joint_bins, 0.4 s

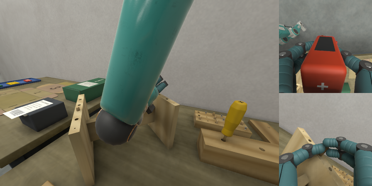R joints 118 -4 -141 89 53 -97 -150, 560 -55 952, 91 -41 1, -32 -69 66, 0, tips 0 -9 130, 12 4 129, -12 8 131. L joints 100 142 -74 119 -65 106 59, 167 527 1134, -2 1 -100, 54 84 -1, 35, tips 0 25 144, 12 -27 146, -12 -27 146. Torso joints 477. Base. Head 0 22. Camera 201 0 1068, 93 0 -38, 0 -100 0

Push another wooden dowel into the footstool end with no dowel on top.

128 128 128 128 128 128 128 30 128 122 128 128 137 129 128 134 128 128 128 128 128 128 128 128 40 128 128 128 128 128 128 128 128 128 128 128 128 128 128 128
